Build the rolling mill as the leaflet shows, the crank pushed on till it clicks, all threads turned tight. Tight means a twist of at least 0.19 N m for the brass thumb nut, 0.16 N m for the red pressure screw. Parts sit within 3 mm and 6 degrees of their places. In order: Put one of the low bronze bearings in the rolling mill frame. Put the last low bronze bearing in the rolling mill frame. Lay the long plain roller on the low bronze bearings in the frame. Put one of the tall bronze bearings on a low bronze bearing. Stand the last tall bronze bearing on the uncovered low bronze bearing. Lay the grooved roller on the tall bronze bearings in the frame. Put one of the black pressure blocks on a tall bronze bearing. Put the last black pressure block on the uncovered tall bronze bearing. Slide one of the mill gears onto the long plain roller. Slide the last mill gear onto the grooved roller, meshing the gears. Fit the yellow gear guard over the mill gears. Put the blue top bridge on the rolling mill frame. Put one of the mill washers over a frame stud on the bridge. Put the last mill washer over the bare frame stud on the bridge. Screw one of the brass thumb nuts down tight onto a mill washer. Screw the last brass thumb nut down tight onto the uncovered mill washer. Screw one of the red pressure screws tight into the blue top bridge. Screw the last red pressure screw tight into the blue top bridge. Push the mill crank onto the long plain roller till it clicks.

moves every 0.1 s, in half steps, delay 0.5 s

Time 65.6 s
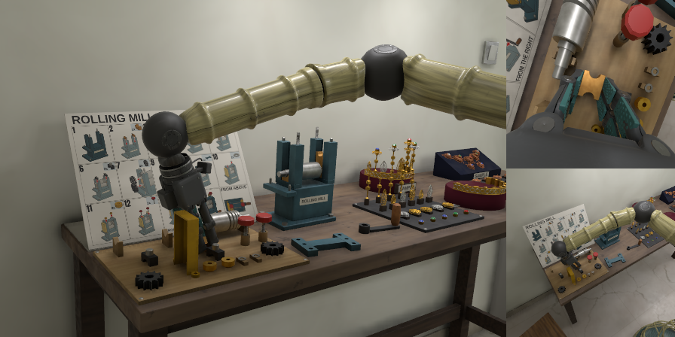C513 R475593501527594520560500420035e570507528

hold
R502502500
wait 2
R500488500e505498503
R500470500e507494505
R500438500
R502414500
R510414500498502502500
R523430504497502505500
R540452510493504509500
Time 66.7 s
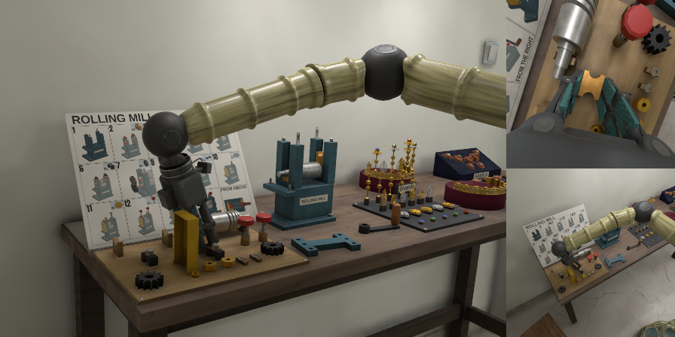C513 R475593501527594520560500420035e570507528

R557470513492508513500
R580488518489512518500
R597502521485514521500
R605508524483514521500
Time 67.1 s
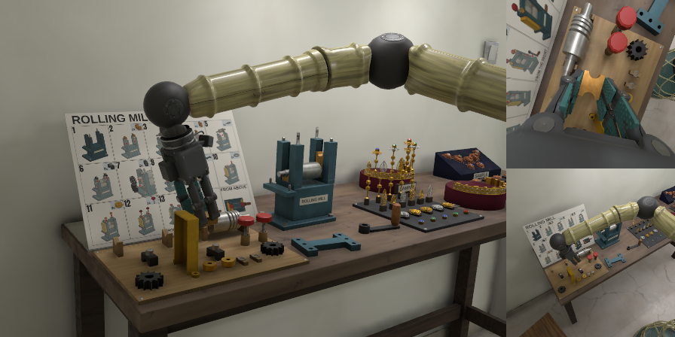C513 R476577501526595520560500420035e573500529

R605508526485516519500
R605508524488518516500e632528564
R605508522492520511500
R593508522495518505500
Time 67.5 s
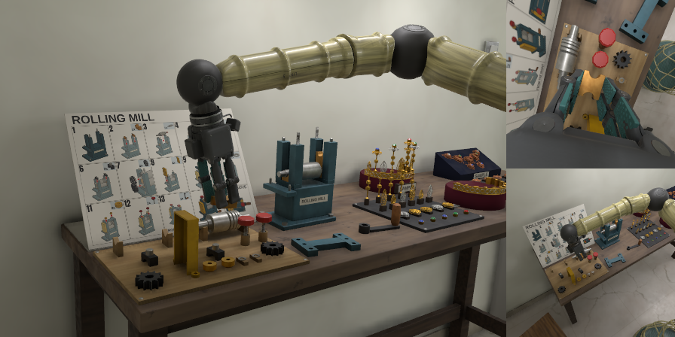C513 R488570504517598513555502417035e589495541

R576506516498516502500
R555504512500512500500
R546502509500510500500
R559504515499512504500
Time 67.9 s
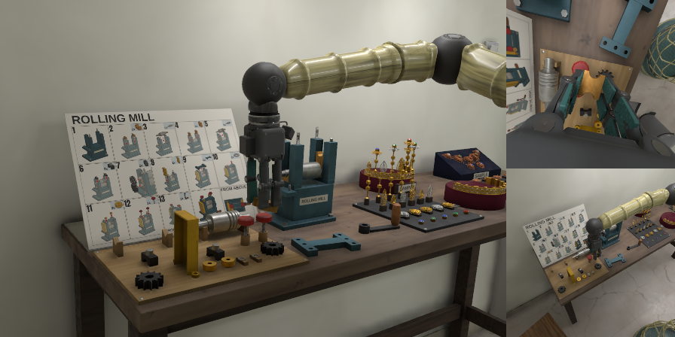C513 R510572509503600502545501411035e618499557

R578506518498516512500
R584504519496516523500
R578504518493514532500
R567504516492512536500
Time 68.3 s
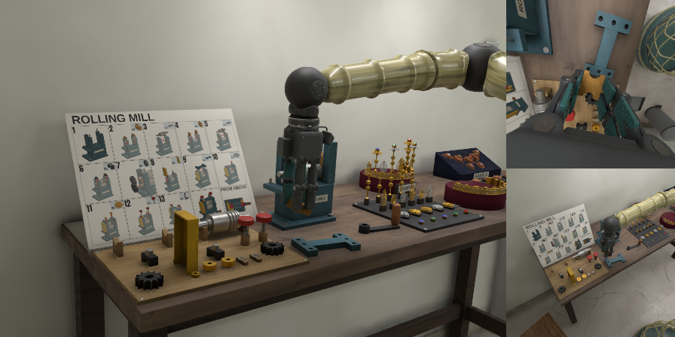C513 R528574513499600500533500406035e639503564

R557504513492508540500
R550502510493506544500
R548502510493506546500
R548500510493506548500
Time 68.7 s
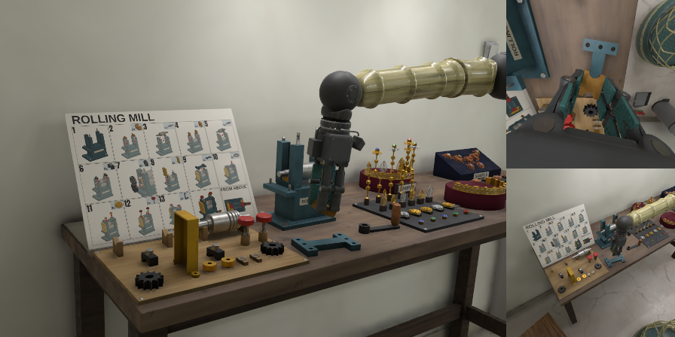C513 R542575517489599499524502403035e658508567

R546502511494506550500
R548502510492506552500e654560427
R551502512492506554500e648548413
R553506514492506554500e643540406
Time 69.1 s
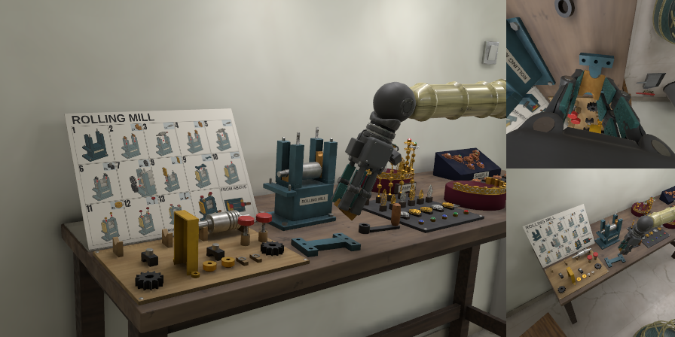C513 R555576520460592495516502401035e691522565

R549516512494506550500e616538413
R538536510496504539500e580534430
R525550506496502527500
R515550504497502517500
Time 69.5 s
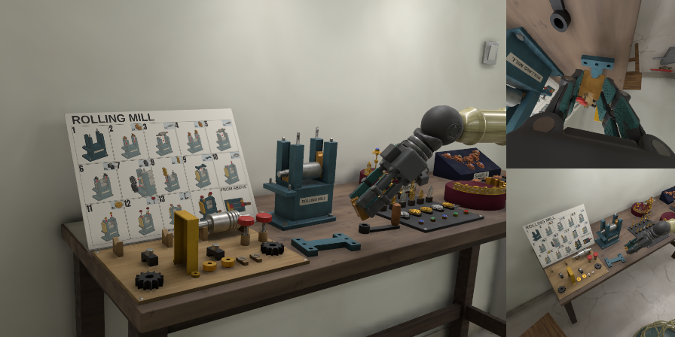C513 R565576522430571494511502401035e723537553

R506540501
R502526500500500502500
R500516498
hold
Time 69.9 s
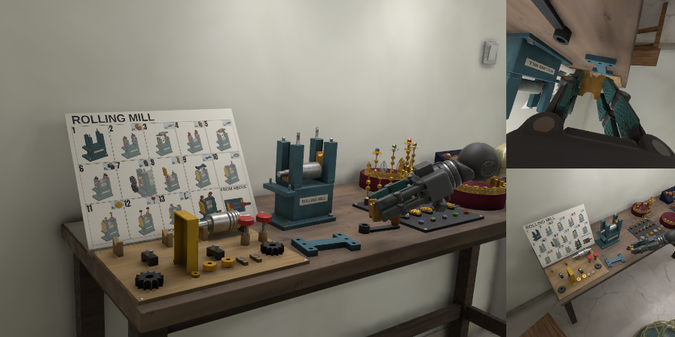C513 R575580525409542495506501400035e747545534

R500502500
hold
hold
hold
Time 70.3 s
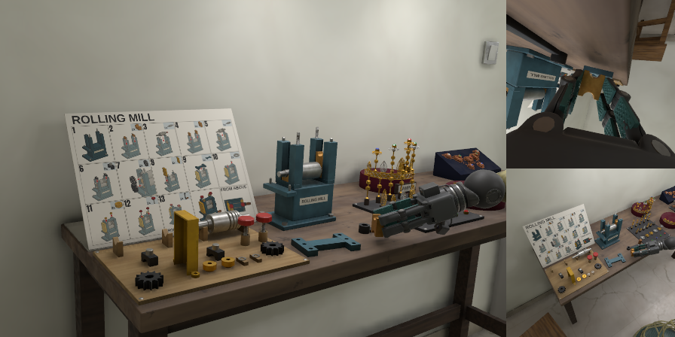C513 R577589526406534495505500400035e750549531

hold
hold
hold
hold
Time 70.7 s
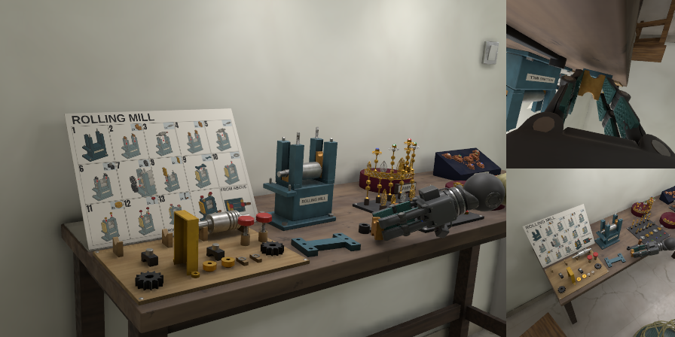C513 R578590526406534495506500400035e750550531

R500502500
R500506500
R500508498
R500508498
R500508498
R500506498
R500506498
R500508500
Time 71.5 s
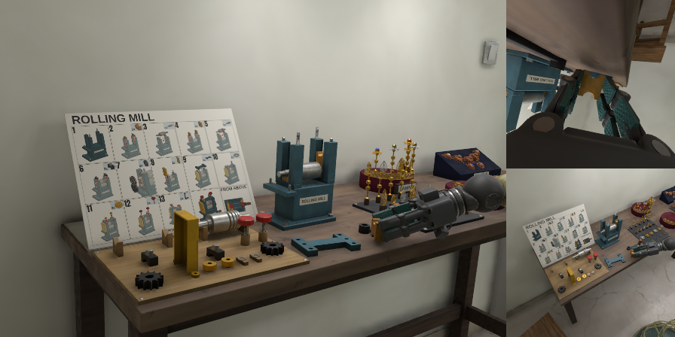C513 R577591526406534495506500400035e750550531

R500498498
hold
hold
hold
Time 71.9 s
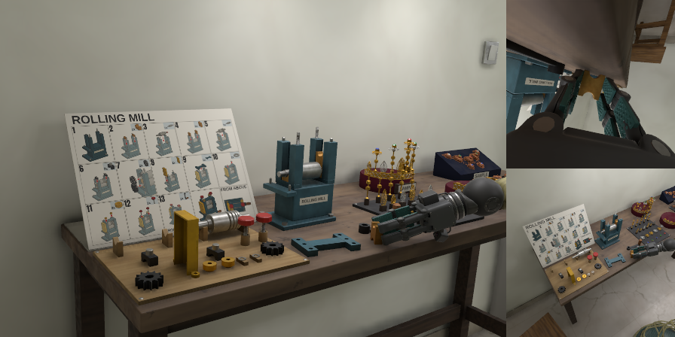C513 R577593526406534495506500400035e750551531

hold
hold
R500500500500500500510
R500500500500500500507
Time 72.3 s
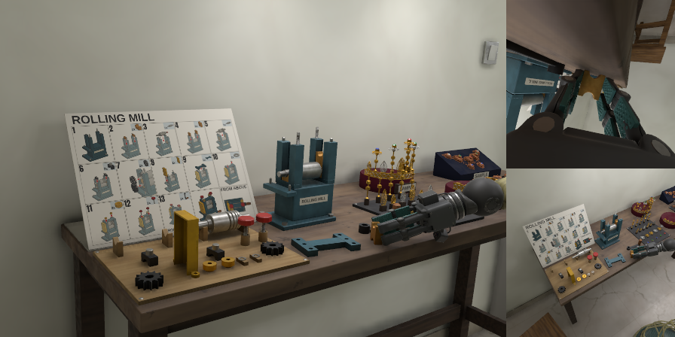C513 R577593526406534495506500400035e750551531

hold
hold
hold
hold
R500486498
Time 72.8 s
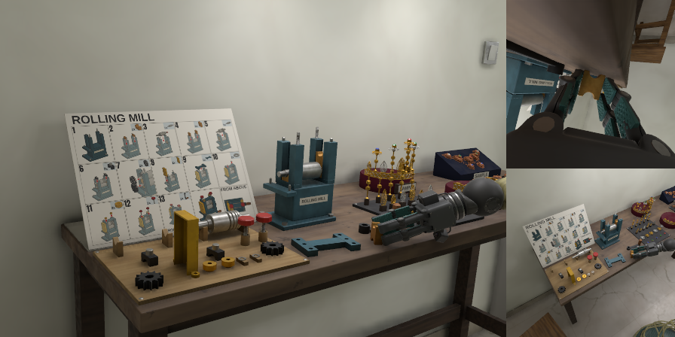C513 R577593526406534495506500400043e750551531

R500470498
R500454498
R500448500
R498454500500500498500
R498464498501498496500
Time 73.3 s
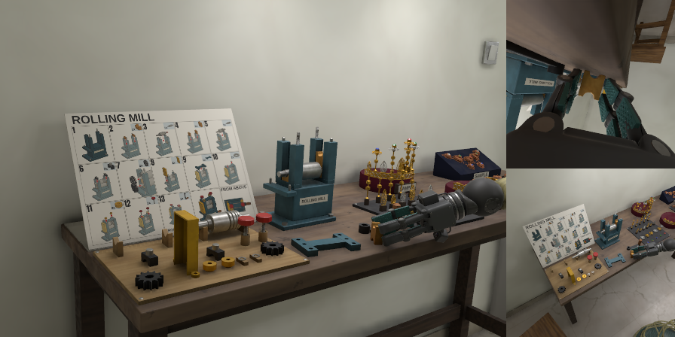C513 R577593526406534495506500400042e750551531

R498478500504494485500
R500488500508492474500
R498496498512488460500
R498498498516484447500
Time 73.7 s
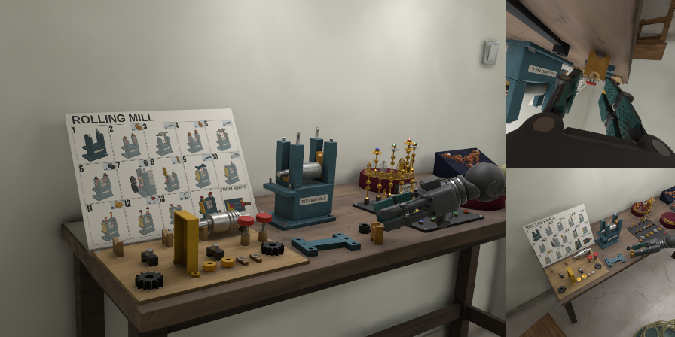C513 R578583526406535495506500400042e751547531

R498498498517482441500
R498496498517480439500
R498496500516480437500
R498496500518480436500
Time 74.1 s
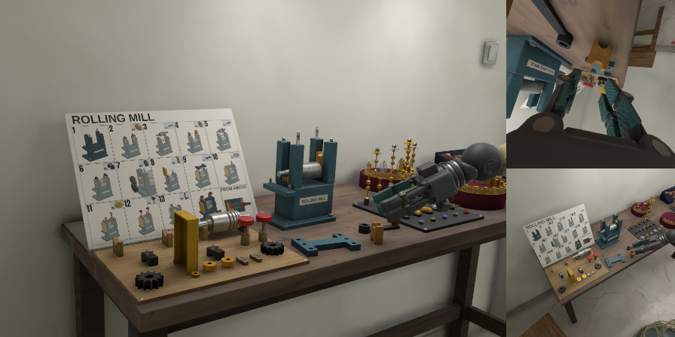C513 R577579526415552492512504401042e746537537

R498494500520480436500
R498494500520474438500
R496490501520456448500
R492488501518434461500
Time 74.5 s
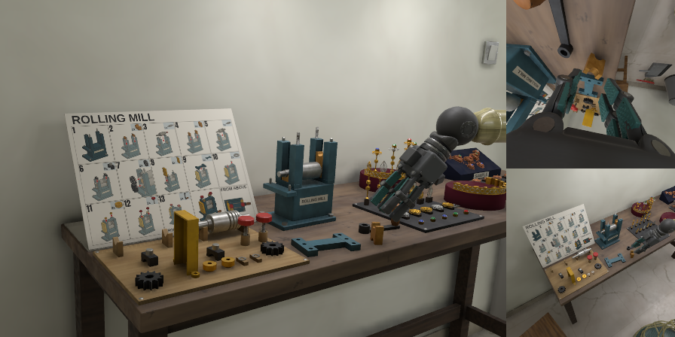C513 R577579525448585490529506404042e726532551

R490486502513418478500
R488486502507408491500
R488486502502406498500
R488486502502412500500
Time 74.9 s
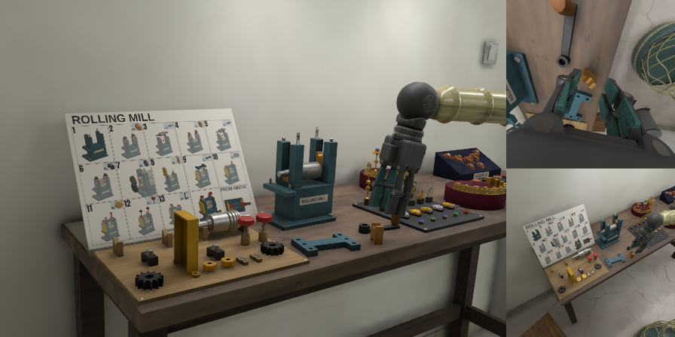C513 R577578526485599495547503412042e705528561

R488494500500430500500
R492506499500452500500
R494516501500472500500
R498522500500486500500
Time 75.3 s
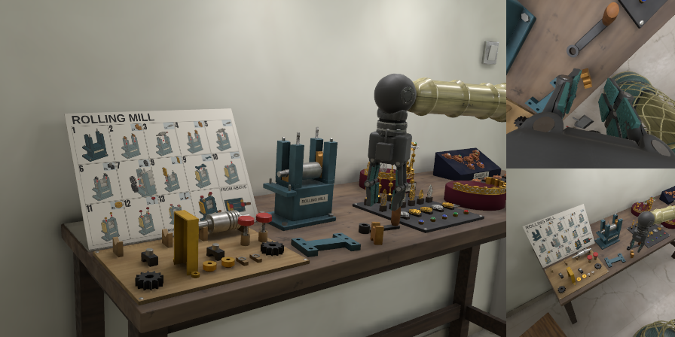C513 R575575526500600500590500456042e690525565

R498518498500494500500
R500510498
R500504498
hold
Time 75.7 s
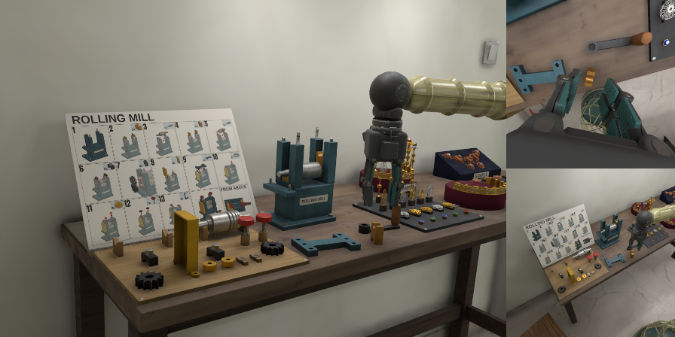C513 R573576526500600500600500503042e687524566

hold
hold
hold
R500508500500500500487
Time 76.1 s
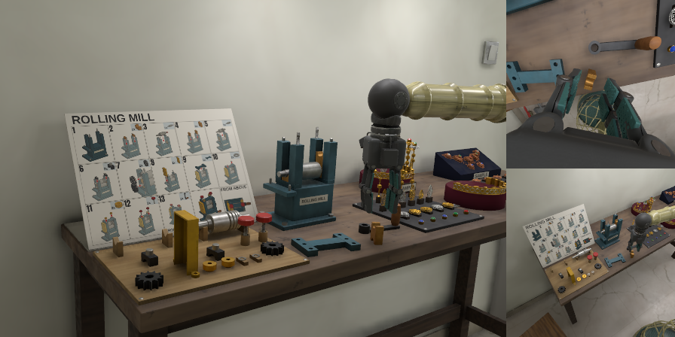C513 R573578526500600500600500506042e687525566

R500520500
R500528500502502500500e500512502
R498532498
R498530498500500500500
R500520500
R502512500
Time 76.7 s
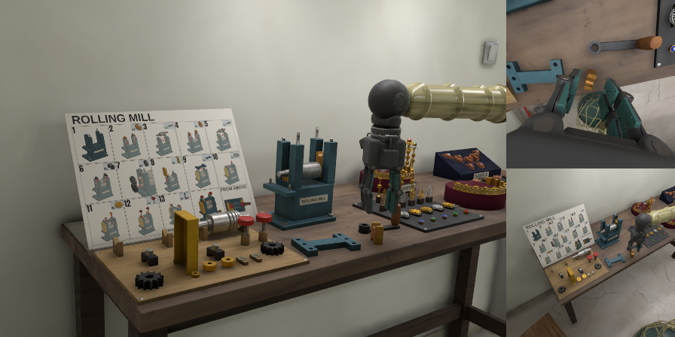C513 R573579526500600500600500506041e687525566

R500508498
hold
hold
hold
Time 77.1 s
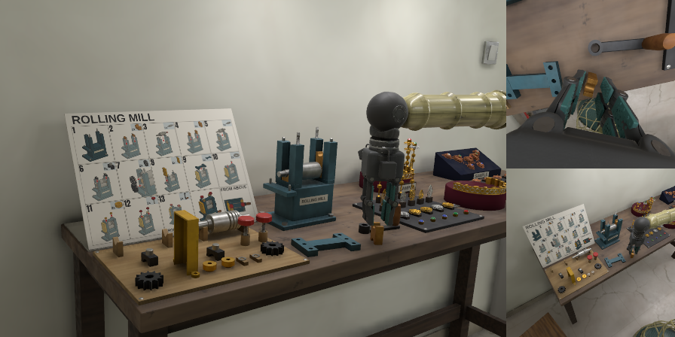C513 R573586526500600500600500505029e686527566

R500498498500500500470
hold
hold
hold
